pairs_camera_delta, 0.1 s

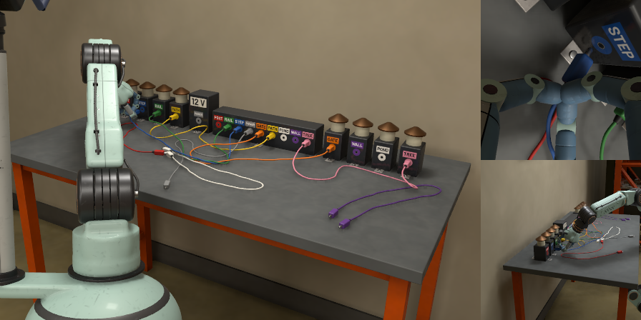R -382 -161 1853, 26 59 77, 96 -10 -25, 0, tips 0 -5 134, 8 3 131, -3 8 135. Base. Camera 582, 2 -93 -37

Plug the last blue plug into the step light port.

position x=-1 y=+0 z=+1 rotation rx=+0.0 ry=+1.4 rz=+0.6 grip=+3 thumb thumb_x=+0 thumb_y=+13 thumb_z=-11 index index_x=-12 index_y=-7 index_z=-9 middle middle_x=+16 middle_y=-16 middle_z=-17 | base forward=+0 left=+0 turn_left=+0.0
